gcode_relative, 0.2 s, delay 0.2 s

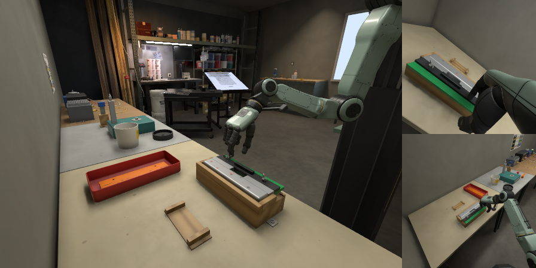R 594 -92 98, 10 2 -99, 97 20 10, 30, tips 19 21 149, 19 88 150, 8 53 89, -13 49 80. Base. Camera 973 427 395, -38 -86 -34, -92 40 0

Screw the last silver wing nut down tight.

G91 G1 X10.5 Y4.4 Z-0.3 A0.0 B0.0 C0.0 S30.4
M100 (index) 0.3 2.1 -0.3
